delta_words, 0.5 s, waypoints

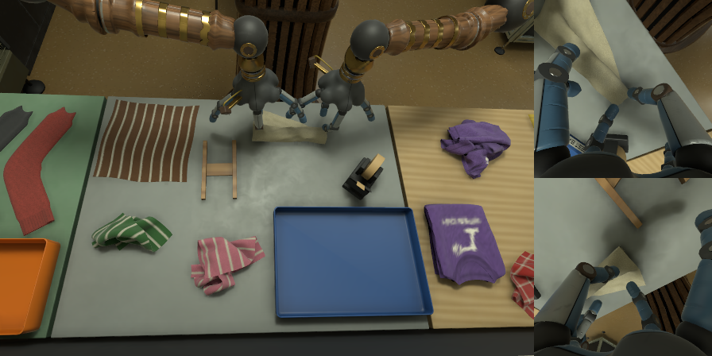R 28 730 490, 12 99 -4, -5 5 100, 25, tips 0 -23 179, 139 0 161, 0 22 179, -128 -25 165. L 231 733 498, -10 99 -7, -6 6 100, 29, tips 0 25 179, 112 11 178, 0 -25 179, -146 0 157. Base. Camera 800, 6 93 37, 100 -7 0

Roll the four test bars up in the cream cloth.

R right 2 down 1 away 3 tipaway 1 cw 12 tipleft 1 close 1i501500499m500499500r489511495 L left 1 near 2 cw 12 tipright 1 close 1t500500500i514490493m500500500r500500500 B500500500
